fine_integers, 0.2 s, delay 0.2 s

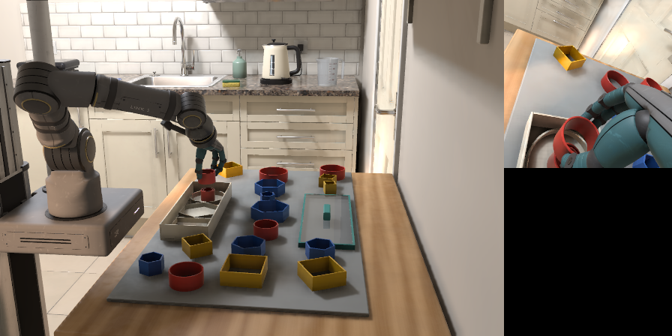R 388 46 84, -21 13 -97, 51 86 0, 38, tips 13 14 104, 18 65 105, 3 64 105. Base. Camera 662 -1255 487, -12 95 -28, 99 12 -1
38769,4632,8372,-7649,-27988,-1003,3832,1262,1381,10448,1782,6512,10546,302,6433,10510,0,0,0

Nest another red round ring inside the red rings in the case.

39039,3838,7534,-7714,-27981,-997,2375,1266,2132,10358,1755,5994,10429,312,6138,10454,14,15,-5
